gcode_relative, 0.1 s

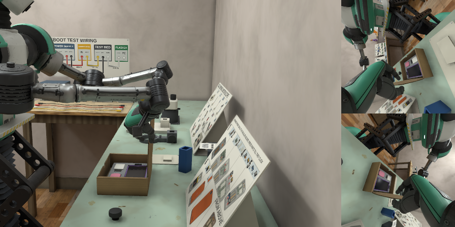R 508 -161 982, 30 56 -77, -88 48 1, 8, tips 15 30 124, 15 63 126, 6 43 75, -10 40 66, -22 39 60. L 511 145 982, 30 -57 -77, 89 46 0, 9, tips 15 -30 124, 15 -64 125, 6 -44 74, -10 -40 66, -21 -39 60. Base. Camera 578 -1173 1285, 0 98 -22, 100 0 2

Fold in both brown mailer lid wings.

T1 G91 G1 X-0.9 Y5.1 Z-5.7 A-0.2 B0.0 C-0.1 S2.8
T1 M100 (thumb) 0.1 2.3 0.0
T1 M100 (index) 1.1 -3.9 0.2
T2 G91 G1 X0.4 Y-4.1 Z-5.2 A0.0 B0.0 C0.0 S3.9
T2 M100 (thumb) 0.1 -2.3 0.0
T2 M100 (index) 0.1 3.3 0.1
